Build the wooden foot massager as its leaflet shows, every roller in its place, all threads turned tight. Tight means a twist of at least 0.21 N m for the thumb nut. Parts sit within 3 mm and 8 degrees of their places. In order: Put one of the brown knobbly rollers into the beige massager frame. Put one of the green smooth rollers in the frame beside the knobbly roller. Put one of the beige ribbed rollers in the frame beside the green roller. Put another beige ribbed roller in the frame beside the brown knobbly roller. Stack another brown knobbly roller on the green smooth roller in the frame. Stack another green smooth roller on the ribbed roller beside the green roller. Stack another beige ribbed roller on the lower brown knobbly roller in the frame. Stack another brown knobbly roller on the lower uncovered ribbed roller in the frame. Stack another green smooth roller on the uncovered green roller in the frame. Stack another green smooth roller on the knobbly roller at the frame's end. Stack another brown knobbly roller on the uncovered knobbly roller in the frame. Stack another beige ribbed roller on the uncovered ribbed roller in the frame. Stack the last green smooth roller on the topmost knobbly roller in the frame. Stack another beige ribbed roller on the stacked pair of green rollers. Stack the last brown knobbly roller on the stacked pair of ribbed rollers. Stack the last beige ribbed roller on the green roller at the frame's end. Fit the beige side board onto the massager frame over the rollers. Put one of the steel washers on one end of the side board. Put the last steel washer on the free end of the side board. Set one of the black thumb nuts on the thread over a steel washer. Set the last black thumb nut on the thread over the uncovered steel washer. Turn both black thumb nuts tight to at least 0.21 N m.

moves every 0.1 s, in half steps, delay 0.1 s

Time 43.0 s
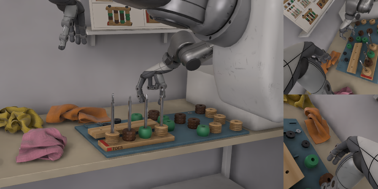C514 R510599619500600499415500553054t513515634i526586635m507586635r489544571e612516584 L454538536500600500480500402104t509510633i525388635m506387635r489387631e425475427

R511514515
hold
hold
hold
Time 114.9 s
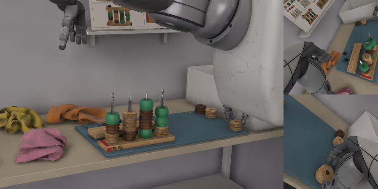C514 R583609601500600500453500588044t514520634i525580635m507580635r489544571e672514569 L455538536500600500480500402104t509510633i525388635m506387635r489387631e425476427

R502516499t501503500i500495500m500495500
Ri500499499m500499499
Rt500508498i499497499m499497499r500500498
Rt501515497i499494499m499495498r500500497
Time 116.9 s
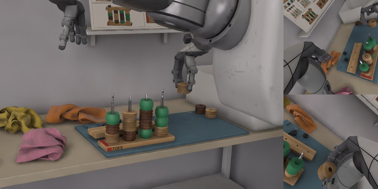C514 R532573579500600500452500588034t514525634i526575635m507575635r489547560e631506584 L454538536500600500480500402104t509510633i525388635m506387635r489387631e425476427

R424466465t500516496e413488500
R443484472t500516496
R471496484t500516496
Rt500516496
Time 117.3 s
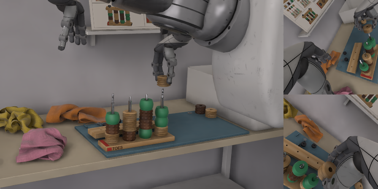C514 R517568572500600500452500588034t514525634i526575635m507575635r489547560e612503585 L454538536500600500480500402104t509510633i525388635m506387635r489387631e425477427

Rt500515496
Rt500515496
Rt500516496
Rt500516497
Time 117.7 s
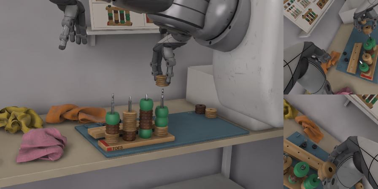C514 R517568572500600500452500588034t514525634i526575635m507575635r489547560e611503585 L455538536500600500480500402104t509510633i525388635m506387635r489387631e425477427

Rt499516497
Rt499516497
R504500500t499516496
Rt499516496
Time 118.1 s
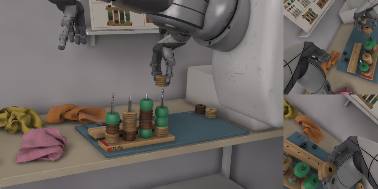C514 R517568572500600500452500588034t514525634i526575635m507575635r489547560e611503585 L454538536500600500480500402104t509510633i525388635m506387635r489387631e425477427

Rt499516496
Rt499515496
R504506498t499515496
R506522500t499516496
R506536500t499516497
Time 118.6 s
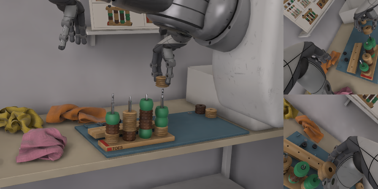C514 R517569572500600500452500588034t514525634i526575635m507575635r489547560e611504585 L454538536500600500480500402104t509510633i525388635m506387635r489387631e425477427

R504538498t499516497
R504532498t499516497
R504526498t499516496
R504530498t499516496e492518497
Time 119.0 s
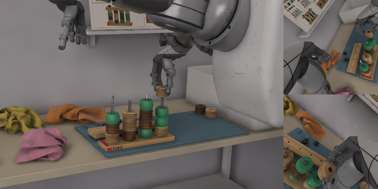C514 R517577572500600500452500588034t514525634i526575635m507575635r489547560e611509584 L454538536500600500480500402104t509510633i525388635m506387635r489387631e425477427

R502544499t499516496e497526497
R502544499t499515496e494528496
R504526498t499515496
Rt498515496
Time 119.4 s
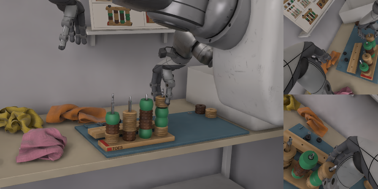C514 R517585572500600500452500588034t514525634i526575635m507575635r489547560e610514584 L454538536500600500480500402104t509510633i525388635m506387635r489387631e425476427

Rt498516497
Rt498516497
Rt498516497
Rt499512498i499493499m500495499
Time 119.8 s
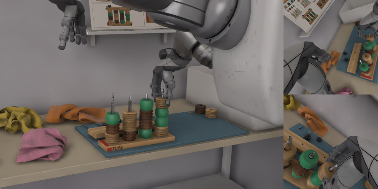C514 R518585572500600500452500588034t514525634i526575635m507574635r489547560e610515584 L454538536500600500480500402104t509510633i525388635m506387635r489387631e425476427

Rt499504499i500498499m500498499
R503494501t500500499i500501500m500501500
R503462503500502500500t500499500
R509430511500504500500i500501500m500501500
R525430537500508500500t500499500i500501500m500501500
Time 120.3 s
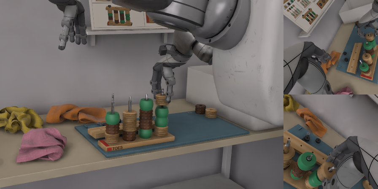C514 R518580573500600500453500588037t514523634i526576635m507576635r489547560e611513584 L454538536500600500480500402104t509510633i525388635m506387635r489387631e425476427

R540454568500512500500t500498500i500503500m500504500r500500501e550460505
R550482587500516500500t499494500i500507500m500507500r500498505e555474503
R553498595500516500500t499493500i500509500m500509500r500499505e556488500
R554506597500516500500t499495500r500499506e552496500
